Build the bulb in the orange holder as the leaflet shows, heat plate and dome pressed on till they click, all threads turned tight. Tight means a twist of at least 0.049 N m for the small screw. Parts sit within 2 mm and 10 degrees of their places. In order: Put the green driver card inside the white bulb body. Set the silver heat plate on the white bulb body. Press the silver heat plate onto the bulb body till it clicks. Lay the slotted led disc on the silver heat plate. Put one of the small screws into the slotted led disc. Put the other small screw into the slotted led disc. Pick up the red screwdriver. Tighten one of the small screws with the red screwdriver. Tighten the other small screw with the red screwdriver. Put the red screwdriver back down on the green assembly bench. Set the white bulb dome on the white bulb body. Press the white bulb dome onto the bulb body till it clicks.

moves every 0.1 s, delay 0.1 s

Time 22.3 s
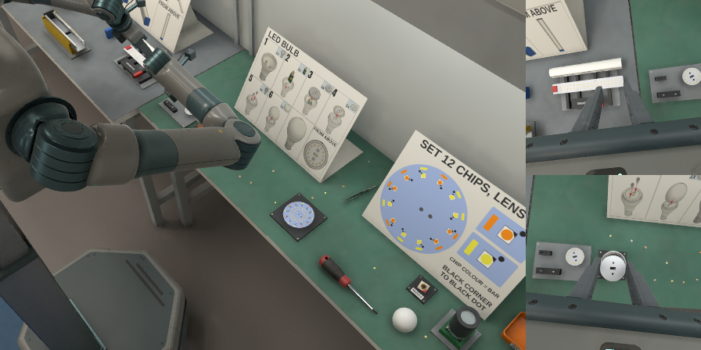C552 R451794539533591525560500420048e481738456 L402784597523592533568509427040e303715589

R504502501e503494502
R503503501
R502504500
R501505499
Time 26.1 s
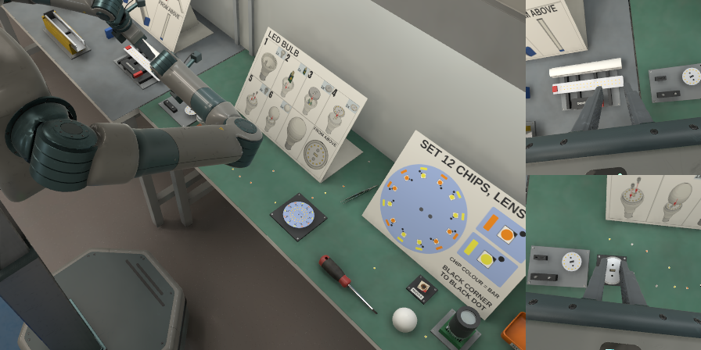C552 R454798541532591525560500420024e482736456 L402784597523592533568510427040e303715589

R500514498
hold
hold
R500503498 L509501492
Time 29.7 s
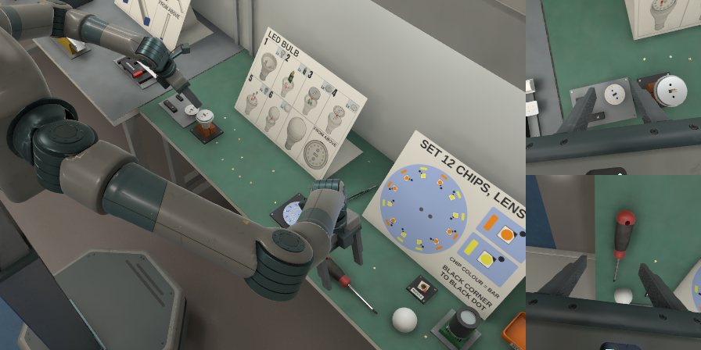C552 R549804402522594473578500563100e503697354 L440803562532592524559500419068e341738581

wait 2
R499499501
hold
R498499501
R498499502 L498499501
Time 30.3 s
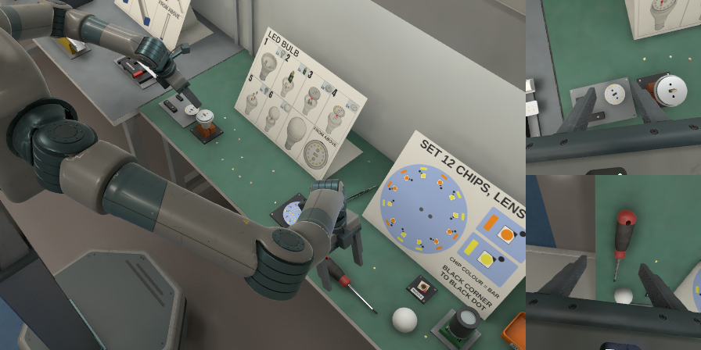C552 R549804402522593472578500563100e503697355 L440803562532592524559500419068e341738581

hold
hold
hold
L499509500500500500492
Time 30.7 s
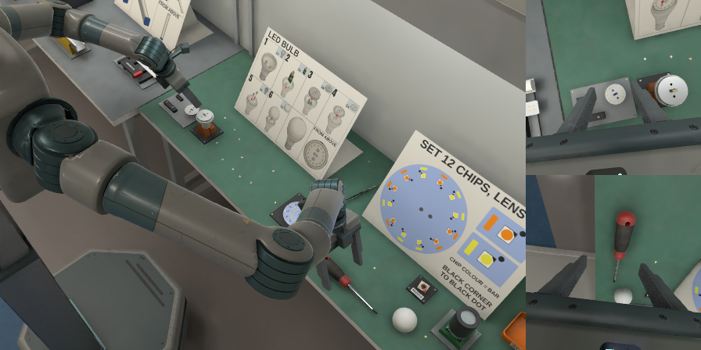C552 R549804402522593472578500563100e503697355 L440803562532592524559500419068e340738581

L500518500
L500524500
L499522501500500499500
L499519500
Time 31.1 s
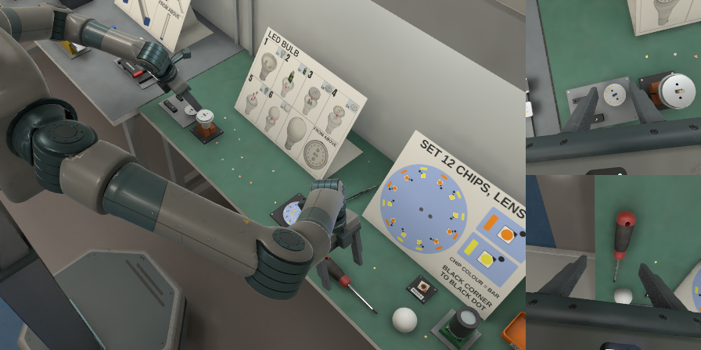C552 R549804402522593472578500563100e503697355 L440809563532592524559501419060e340741579

R498498500 L499515500
L499510500
hold
hold
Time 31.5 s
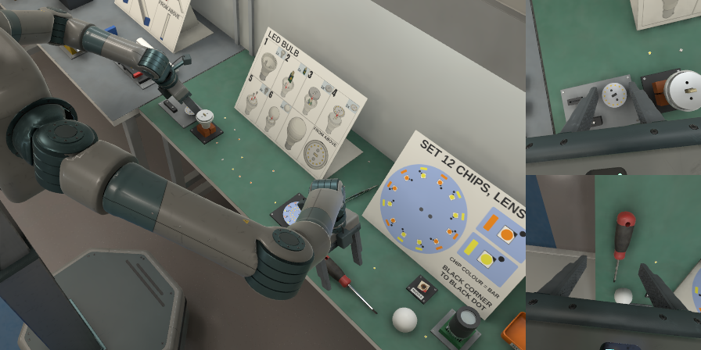C552 R549804402522593472578500563100e503697355 L440814563532592524559500419060e340743578

hold
L499499500500500500483
hold
hold
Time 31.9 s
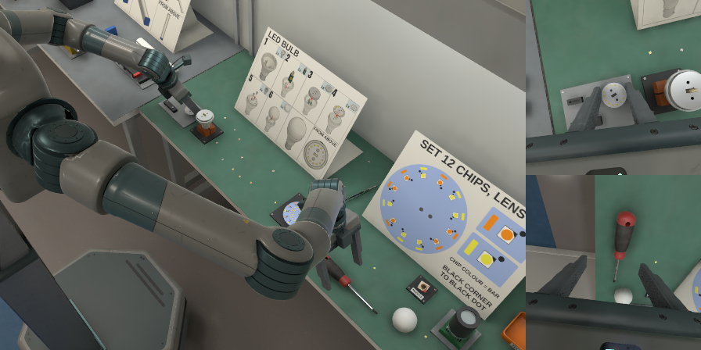C552 R549804402522593472578500563100e503697355 L440815563532592524559500419047e339743578

hold
L499499500500500500496
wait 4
L499489499
L499478498500501500500
L502463493500505500500e506483510
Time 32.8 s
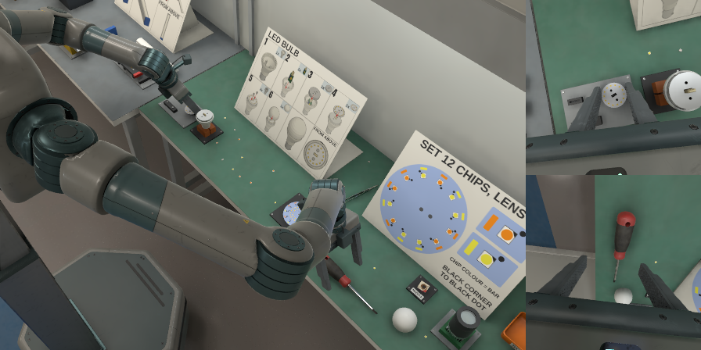C552 R549804402522593472578500563100e503697355 L440813562532592524559500419047e340743578

L505454486499510500500e510478512
L510450476499514500500e517477511
L514454467499517501500e524481507
L518468457500518501500e531490500
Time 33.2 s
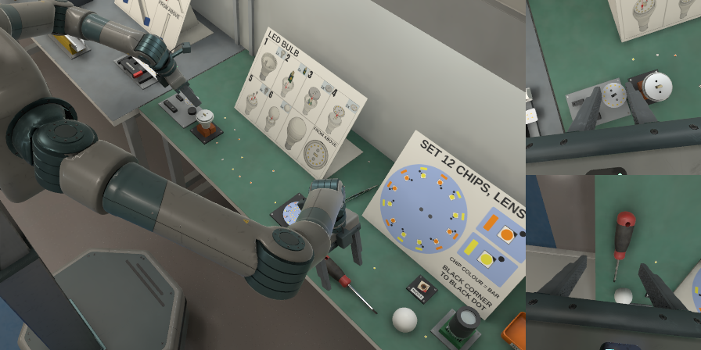C552 R549804402522593472578500563100e503697355 L443798557535592519549500413047e342737581

L520484453500517500500e533498493
L517498459500514500500
L513505469500510499500
L506505483500506499500
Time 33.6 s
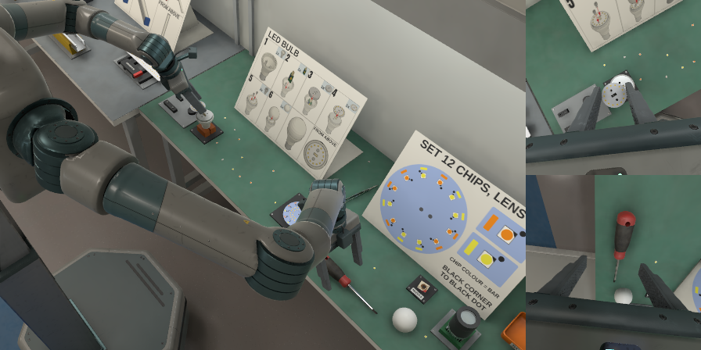C552 R549804402522593472578500563100e503697355 L450792542537592513531500405047e352735580

hold
hold
hold
hold
L500500500
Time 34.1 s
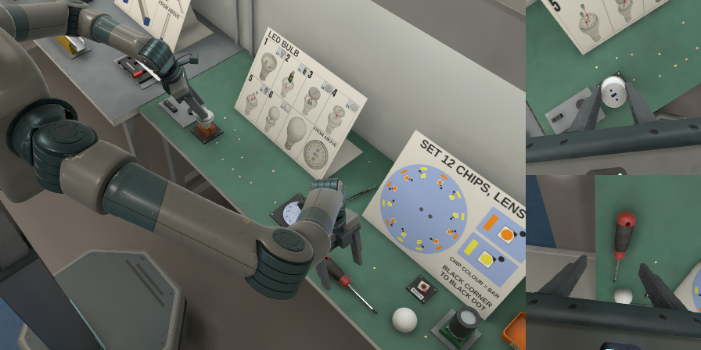C552 R549804403522593472578500563100e503697355 L451794539538592511528500404047e354736579

L502501501
L503503501499500500500
L504503502
L504503502
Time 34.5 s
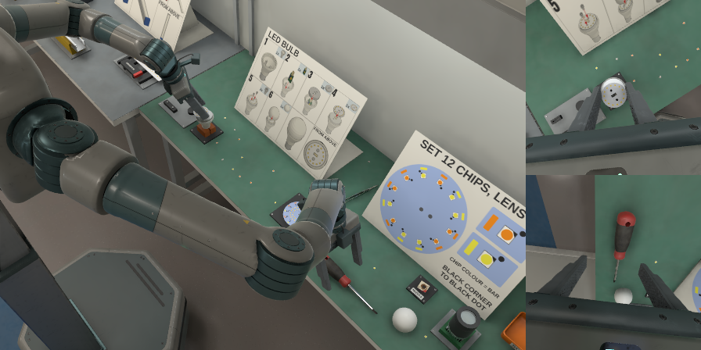C552 R549804402522593472578500563100e503697355 L452795540538592511528500404047e355736579

L504503502
L504504502
L503504501500500500500
L501505501
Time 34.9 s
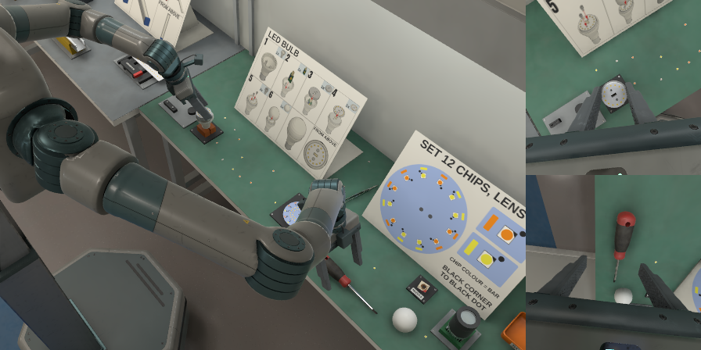C552 R549804402522593472578500563100e503697355 L454796540538592511528499404047e356737578

L500506500
L499505500
hold
L498501500499500500500
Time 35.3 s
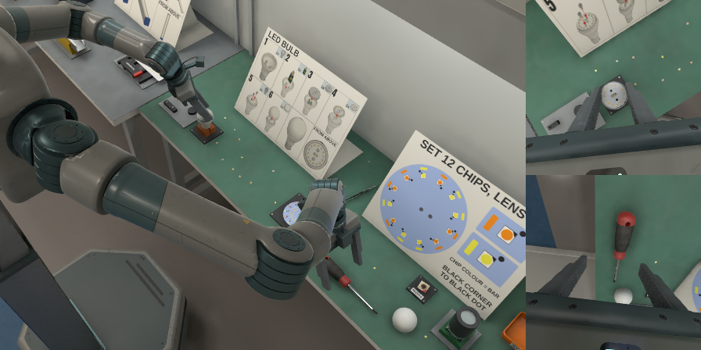C552 R549804402522593472578500563100e503697355 L454798540538592511528500404047e356738578

hold
L499499500500500500500
hold
hold
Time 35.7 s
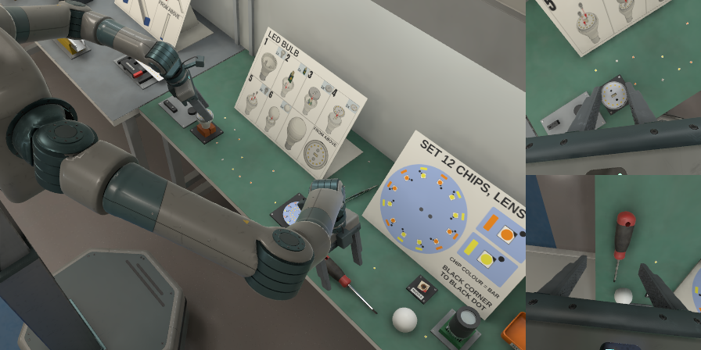C552 R549804402522593472578500563100e503697355 L454798540538592510528499404047e356738578

hold
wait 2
L499499500499500500511
hold
hold
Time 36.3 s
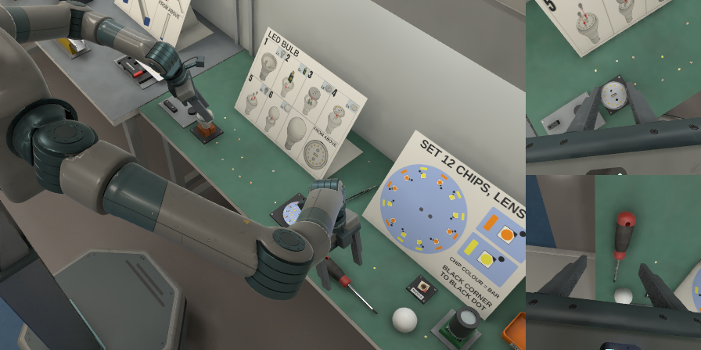C552 R549804402522593472578500563100e503697355 L454798540538592510528499404058e356738578

L498499500
hold
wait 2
L497491502500499501500
L492484506499498502500
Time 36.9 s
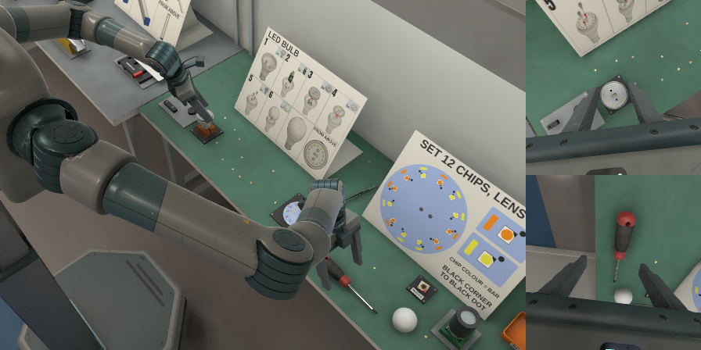C552 R549804402522593472578500563100e503697355 L454798540538592510528499404058e356738578

L480484516497494505500
L466493527495489509472
L457500533493486512500
L453504536492485513500
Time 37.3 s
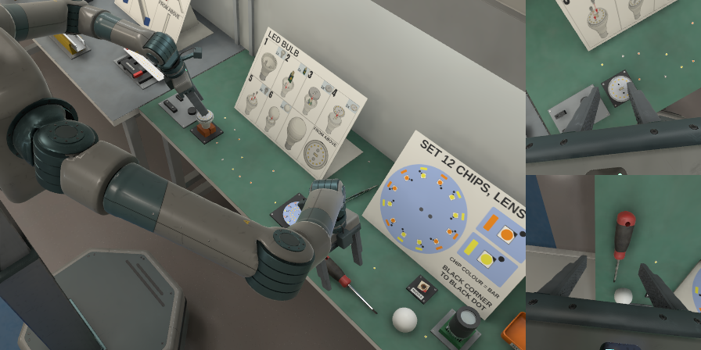C552 R549804402522593472578500563100e503697355 L449794545532594509534498406038e353734580

L454509535492485514500
L458515532493485514500
L462522528494485514500
L467527523495486513500
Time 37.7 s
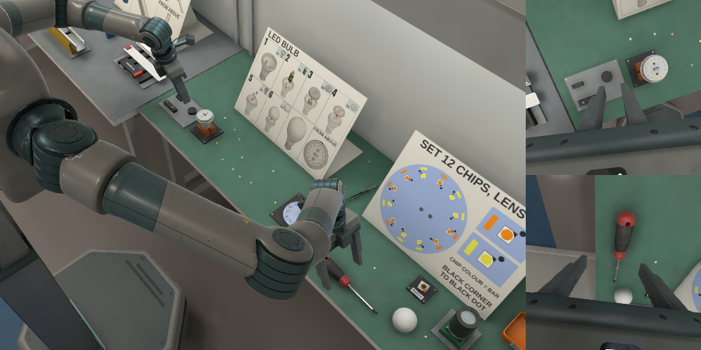C552 R549804403522593472578500563100e503697355 L433797557516599505551496414030e343732584

L475527517496488511500
L482523511497491508500
L490514506
hold
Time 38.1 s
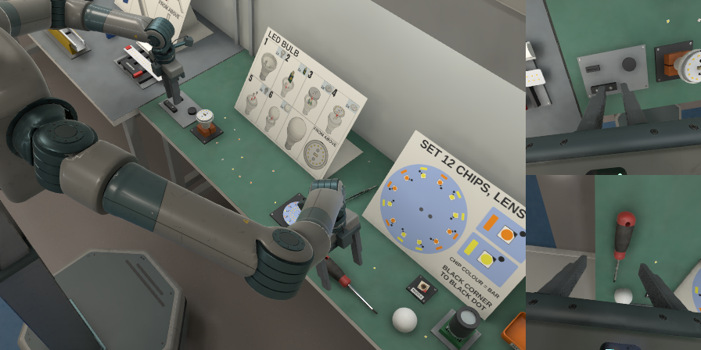C552 R549804402522593472578500563100e503697355 L424806563502600500564499423030e340734584

hold
hold
L499506500500499500488
L499512500e504502498
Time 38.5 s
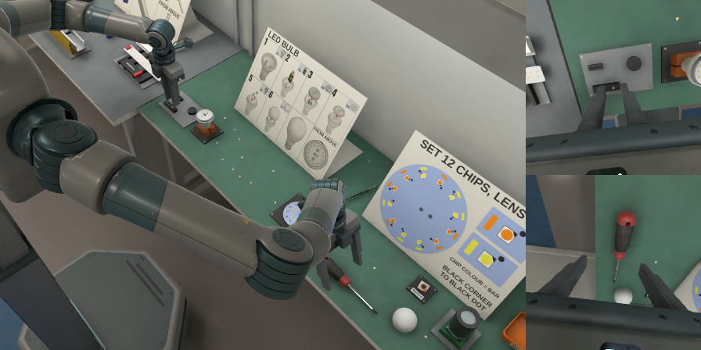C552 R549804402522593472578500563100e503697355 L423808564500600499565500424030e340734583

L499515500
L499514501501500500500
L499511500
L499509499
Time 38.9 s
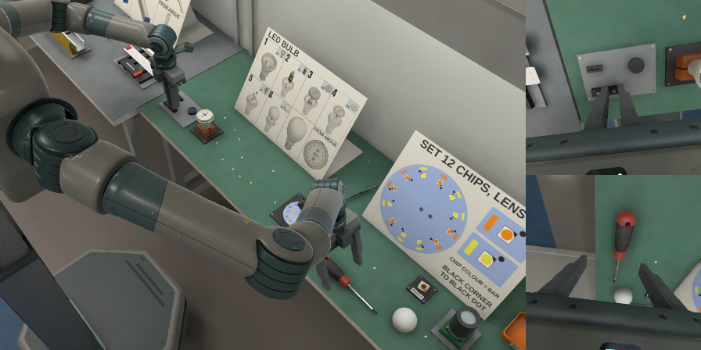C552 R549804402522593472578500563100e503697355 L423813564500600500566500425018e340735583

hold
L499502500
hold
L499501500500500500482
hold
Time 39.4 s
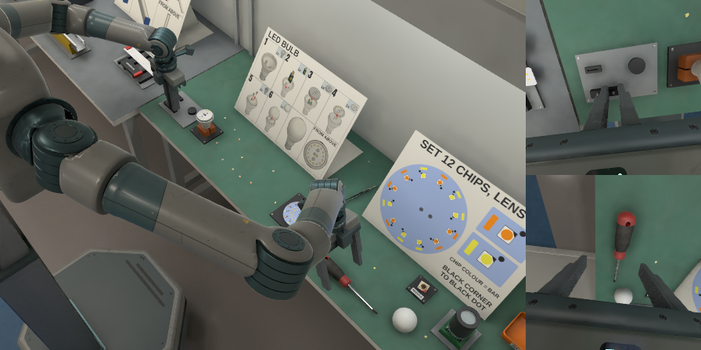C552 R549804402522593472578500563100e503697355 L423815564500600500566500425018e340736582

hold
hold
hold
hold
L501490500
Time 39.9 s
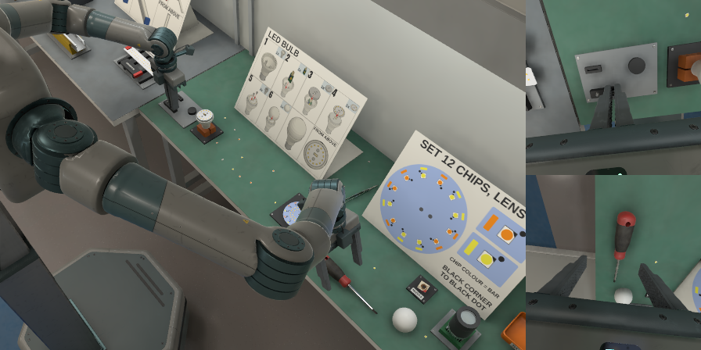C552 R549804402522593472578500563100e503697355 L423814564499600500566500425006e341736582

L503479498
L510462493
L518453486
L528453479
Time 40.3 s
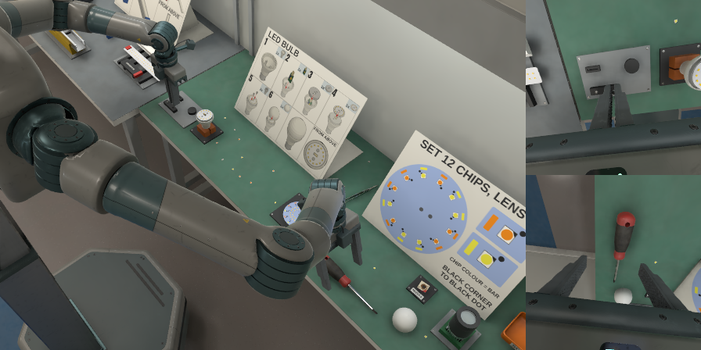C552 R549804403522593472578500563100e503697355 L425807563500600500566500425006e342734583

L537460473
L545473468
L548485465
L548493465
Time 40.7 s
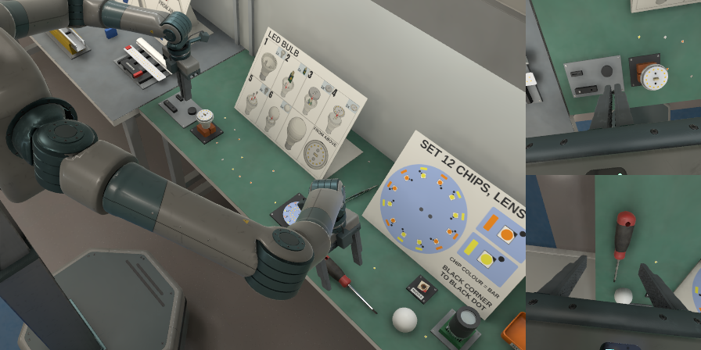C552 R549804402522593472578500563100e503697355 L439794553499600500566500425006e356730582

L544497468
L532502476
L519507485
L508506493
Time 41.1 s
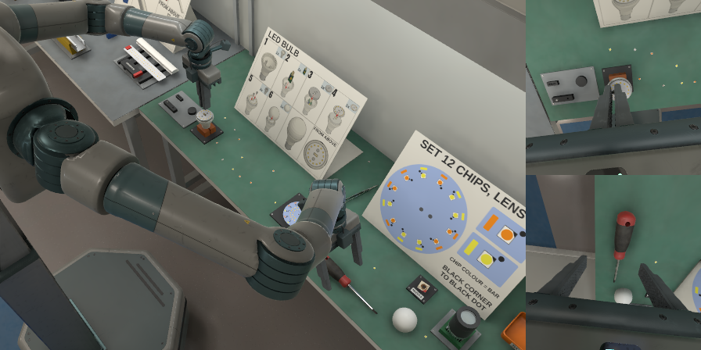C552 R549804402522593472578500563100e503697355 L453794543499600500566501425006e373731574

hold
hold
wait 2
L499500500
L499501500
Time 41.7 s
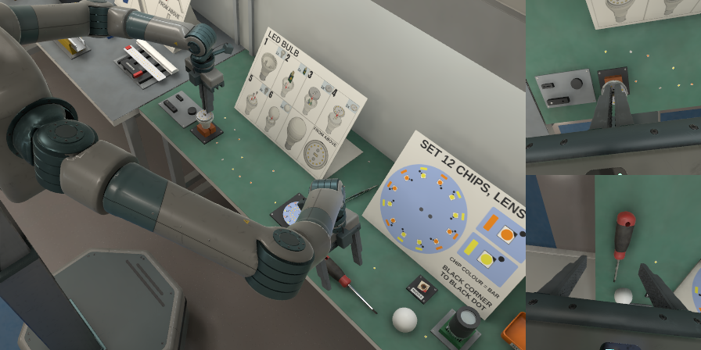C552 R549804402522593472578500563100e503697355 L455795542500600500566500425006e375732572

L498503500
L498504500
L498504500
L499504500
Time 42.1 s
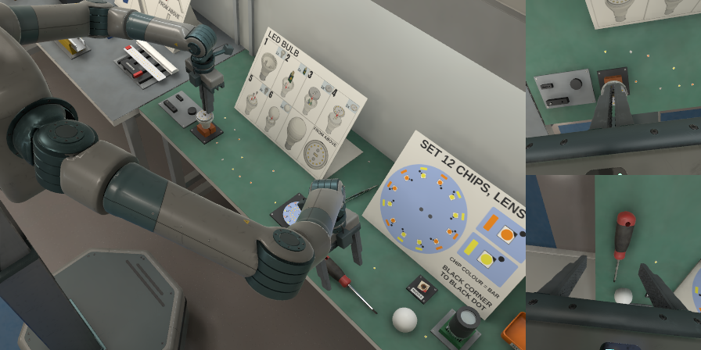C552 R549804402522593472578500563100e503697355 L455796542500600500566500425006e375732572

L499504500
L499504500
L498503500
hold
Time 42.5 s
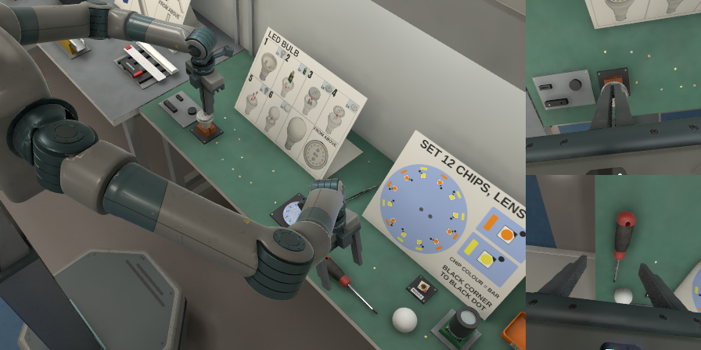C552 R549804402522593472578500563100e503697355 L455798542499600500566500425006e375733572

hold
L499499500
hold
hold
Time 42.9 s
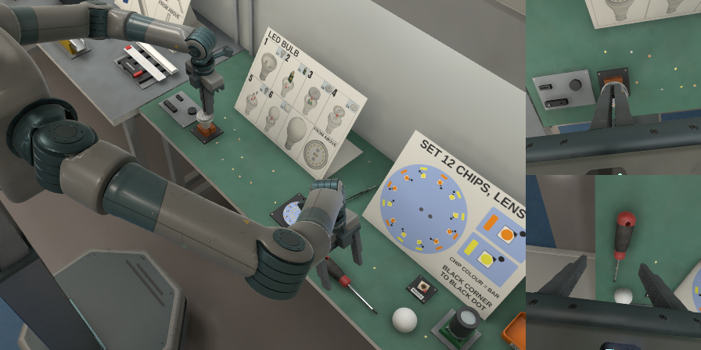C552 R549804402522593472578500563100e503697355 L455798542500600500566500425006e375733572

hold
L499499500500500500511
hold
hold
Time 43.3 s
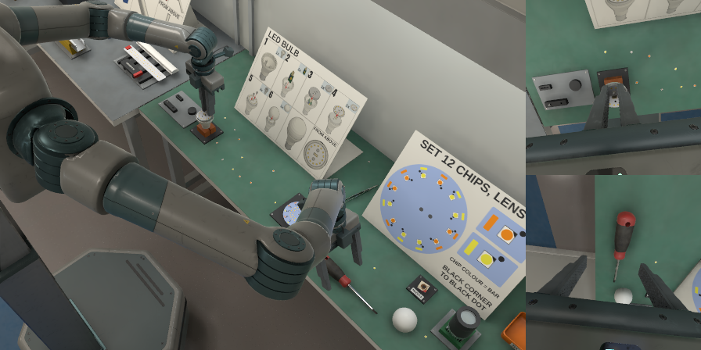C552 R549804402522593472578500563100e503697355 L455798542499600500566501425017e375733572

hold
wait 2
L494494503
L487489507
L473490517
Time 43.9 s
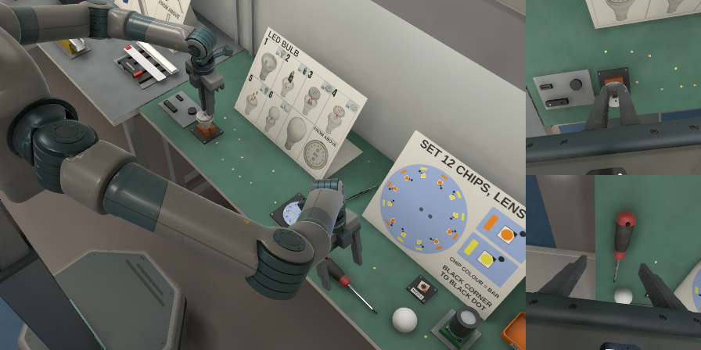C552 R549804402522593472578500563100e503697355 L454797543499600500566501425017e375733572

L459494527500500500513
L449499534
L446500536
L446503536
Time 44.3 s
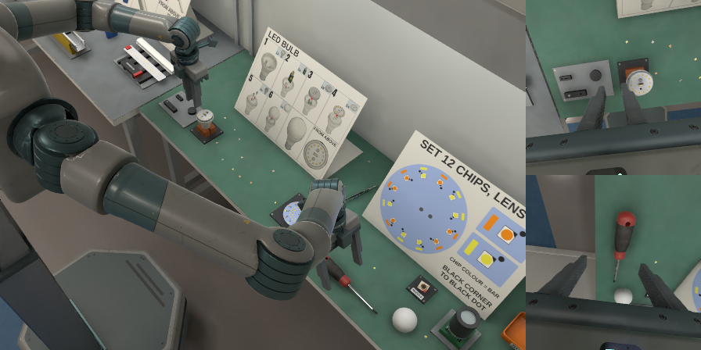C552 R549804403522593472578500563100e503697355 L440795552500600500566500425030e363732579

L447508535
L451518533
L457526529
L468529522
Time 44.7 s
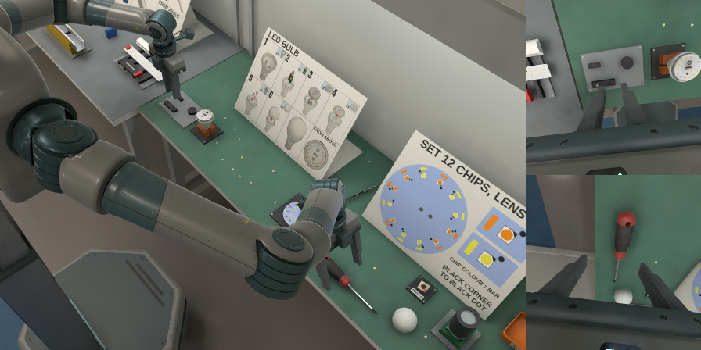C552 R549804402522593472578500563100e503697355 L423799564500600500566500425030e343730585

L479526514
L489516507
L495507503
L498501501500500499500
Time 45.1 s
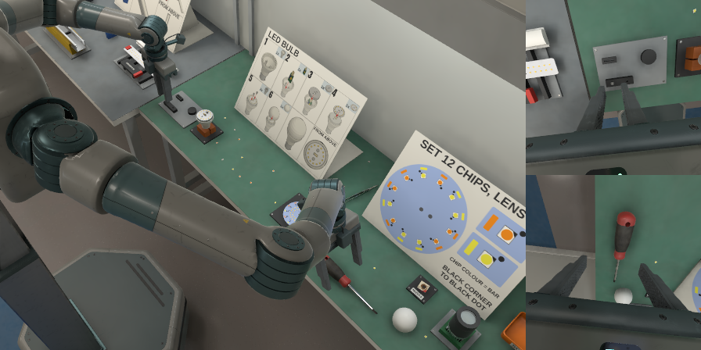C552 R549804403522593472578500563100e503697355 L416807568499600500566500425030e334732585

hold
hold
L499506499500500500488
L499512499
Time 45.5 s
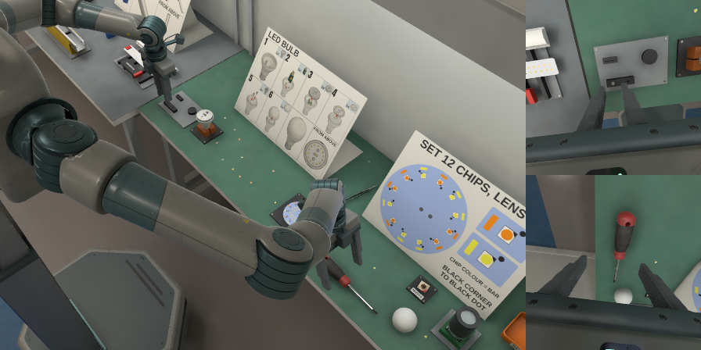C552 R549804403522593472578500563100e503697355 L416808569500600500566500425028e333732585

L499515499
L499513501
L498511501
L498509500
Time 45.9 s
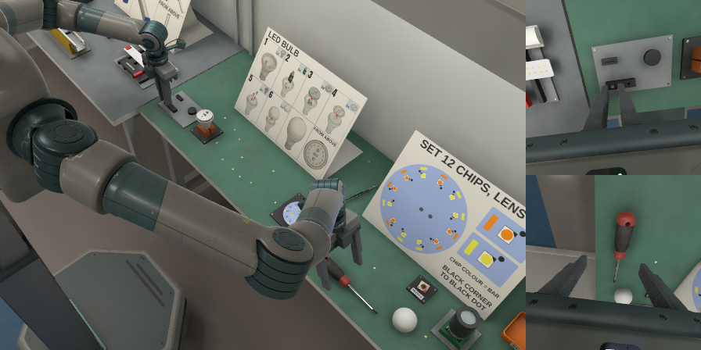C552 R549804403522593472578500563100e503697355 L416813568500600500566500425018e333734584

L499506499
hold
hold
L499500500500500499482
hold
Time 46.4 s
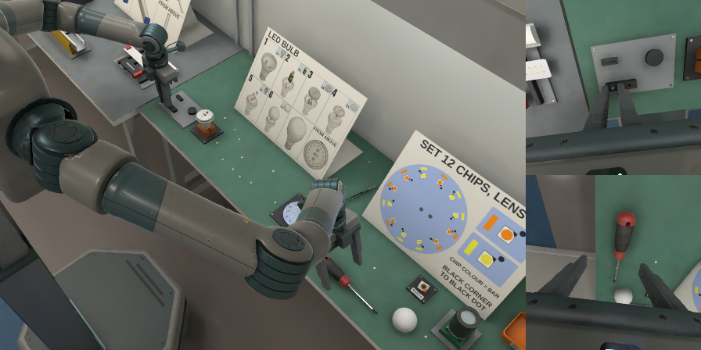C552 R549804402522593472578500563100e503697355 L416815568500600500566500425018e333735583

hold
hold
hold
hold
L500491499
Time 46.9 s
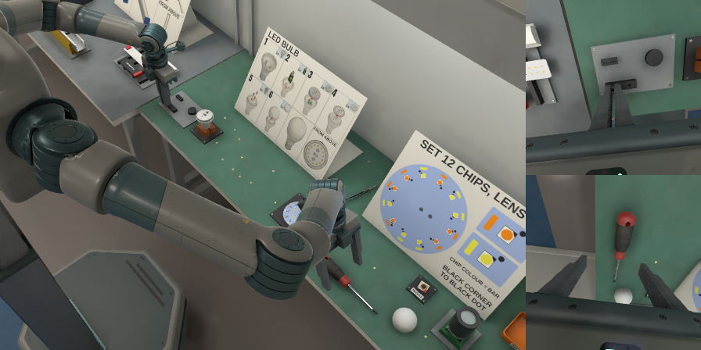C552 R549804402522593472578500563100e503697355 L416814568500600500566500425006e332735584

L502480497
L508465492
L514456485
L522455478
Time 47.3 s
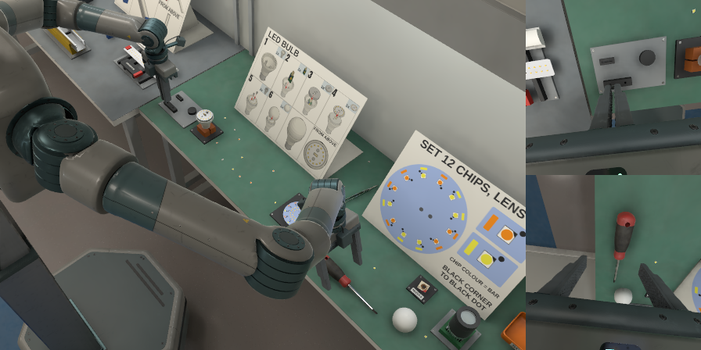C552 R549804403522593472578500563100e503697355 L417807567501600500566500425006e333733584

L528460471
L535471465
L539482461
L542490458
